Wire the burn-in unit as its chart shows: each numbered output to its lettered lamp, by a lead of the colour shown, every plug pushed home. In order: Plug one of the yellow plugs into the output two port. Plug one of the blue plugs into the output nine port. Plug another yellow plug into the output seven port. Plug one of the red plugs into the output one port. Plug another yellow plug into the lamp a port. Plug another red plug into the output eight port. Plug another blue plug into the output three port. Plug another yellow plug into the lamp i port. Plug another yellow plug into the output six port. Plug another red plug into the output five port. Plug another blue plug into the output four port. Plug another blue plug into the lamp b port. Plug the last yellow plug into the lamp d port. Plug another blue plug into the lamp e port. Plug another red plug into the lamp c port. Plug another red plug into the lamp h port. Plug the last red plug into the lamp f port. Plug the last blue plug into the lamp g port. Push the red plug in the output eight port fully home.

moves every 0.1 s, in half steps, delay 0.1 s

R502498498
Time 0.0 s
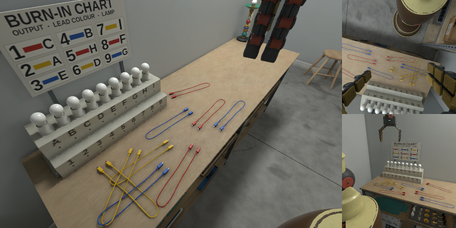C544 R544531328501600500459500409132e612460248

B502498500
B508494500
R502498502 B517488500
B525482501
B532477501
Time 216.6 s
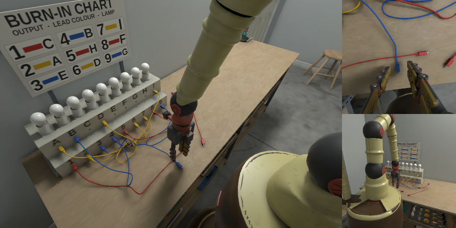C544 R514654346500600500574500568044e547488322

R505518492511500511500
R509524491515498513500
R507520493515498513500
R503522490515498513500
R503528492511500511500
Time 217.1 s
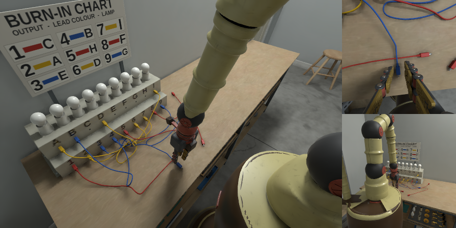C544 R515659345492599509573499569024e548491319

R504532494507500509500
R502530498
R500524500
R500512500
hold
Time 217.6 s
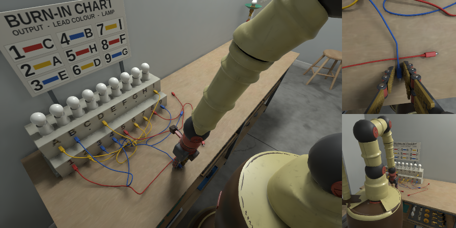C544 R515667344487598515573500569023e556502312

R504504500500500502477
hold
hold
hold
hold
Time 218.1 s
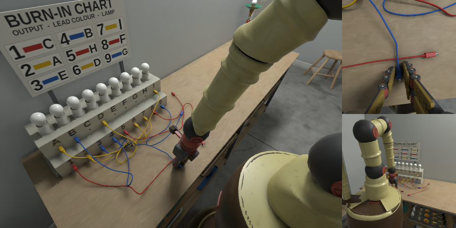C544 R515667344487598515572499569019e557502312

hold
hold
hold
hold
hold
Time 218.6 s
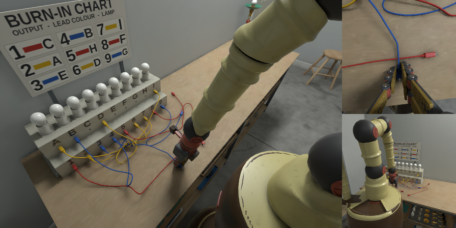C544 R515667344487598515572499569012e557502312

R500498496494500498500
R500496496491500493500
R500494500489500489500
R502492500489500489500
R506498499489500489500
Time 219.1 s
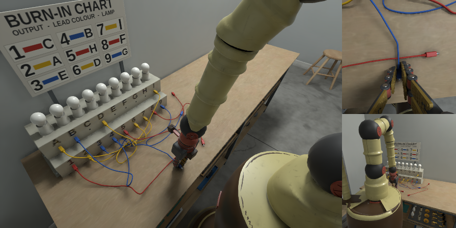C544 R515667344491599510572500569012e546498319

R506506499487500489500
R504508498487500489516
hold
R504504498
hold
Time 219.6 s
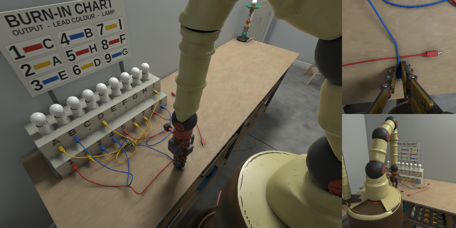C544 R515667344500600501572500569012e529494334

hold
hold
hold
hold
hold
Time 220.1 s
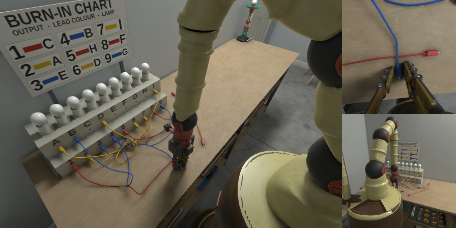C544 R515668343500600500572500569028e528494334

R500502500
R498504502
hold
hold
R496504506
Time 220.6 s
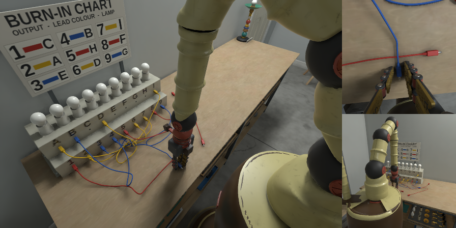C544 R515668343500600500572500569028e527494335

R493502507500500502490
R493502507500500502490
R498502504500500502472
hold
hold
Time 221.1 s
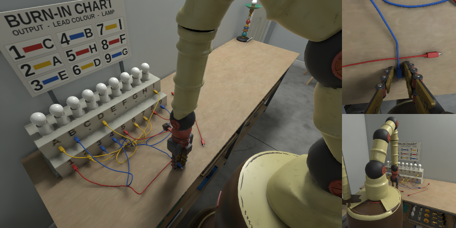C544 R515668344501600499572500569028e527495335

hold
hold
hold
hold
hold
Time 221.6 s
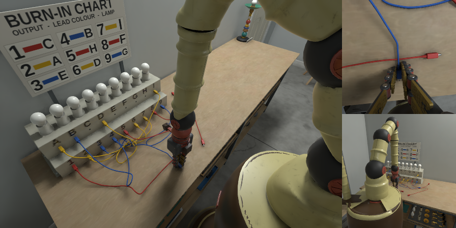C544 R514668345500600500572500569012e527495335

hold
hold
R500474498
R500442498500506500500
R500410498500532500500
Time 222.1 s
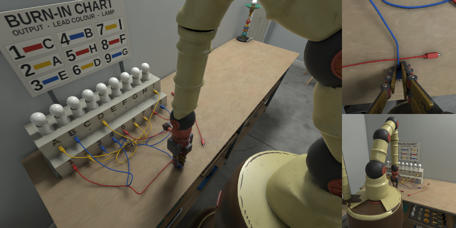C544 R514667345500600500572500569012e528493335

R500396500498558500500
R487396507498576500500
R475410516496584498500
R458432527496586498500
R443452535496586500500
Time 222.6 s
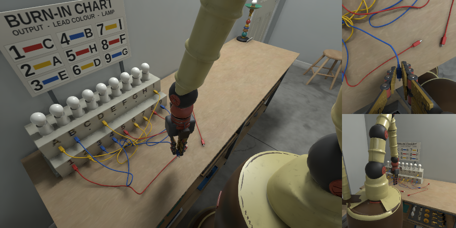C544 R511642346500600499597500524013e545476322

R437472539496586500500
R437486539498586502500
R437494539498586502500
R437496537498586502500
R437496537500584502500
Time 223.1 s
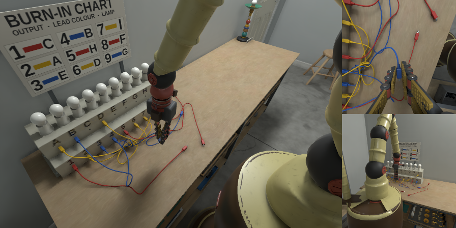C544 R495636356499600497585499448012e542478324

R437496537500584504500
R437496537500586504500
R437496539500586504500
R434496541500584502500
R432496542500584502500
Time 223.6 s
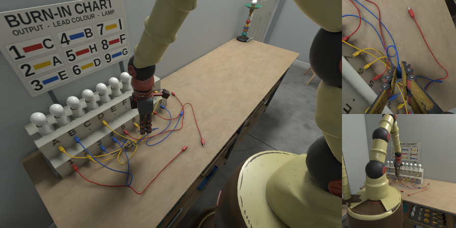C544 R477636366496600499524500403012e534483329

R426500546500586504500
R424504548502586504500
R421512552502580504500
R423520554502572504500
R440524547502544502500
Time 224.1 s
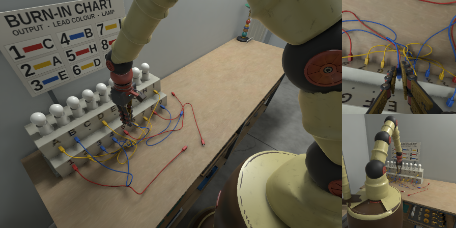C544 R457638379495600503450500414012e523494335

R459522535502516502500
R481510516
hold
R504494498
hold
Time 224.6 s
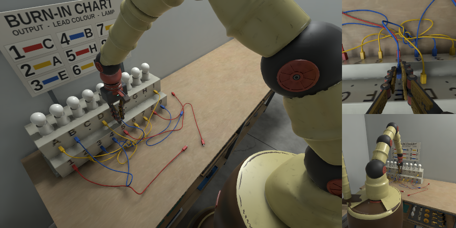C544 R447643387495600504434500425012e517502339

hold
hold
R500496500498500498500
R498492502495502494500
R496492504491502489500
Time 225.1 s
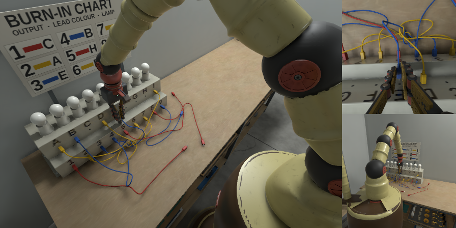C544 R447643387496600504434500425012e517502339

R494494505
R496498504496500498500
R496494504
R496492506
R494494505
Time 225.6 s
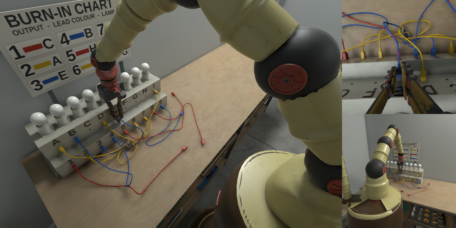C544 R446642388501600499433500426012e514506341

R494494505
R491494509
R487492511
R483492515
R480492518
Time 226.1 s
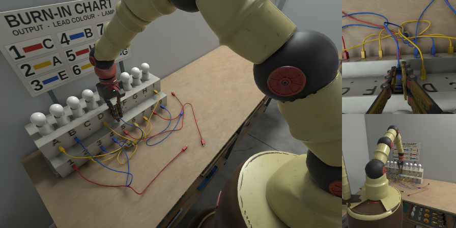C544 R445642388502600498433500426012e513508342

R500498502500500500500
R500496500504500504500
hold
R502492500
hold
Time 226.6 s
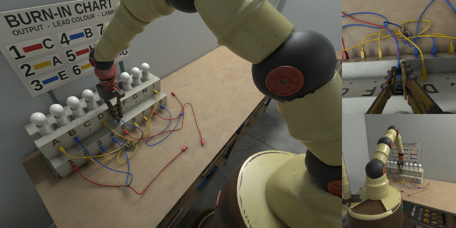C544 R445642389502600498433500426012e513508342

hold
R502488500506500504500
R502490500507500507500
R504492496
R509492493
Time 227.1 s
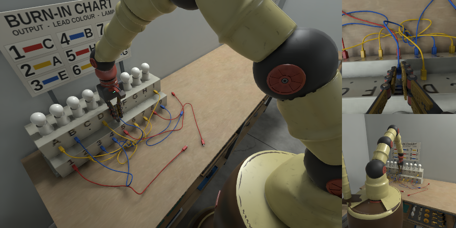C544 R445643389500600500433500426012e514506341

R513490491
R515496489
R509500493
R504500496
hold
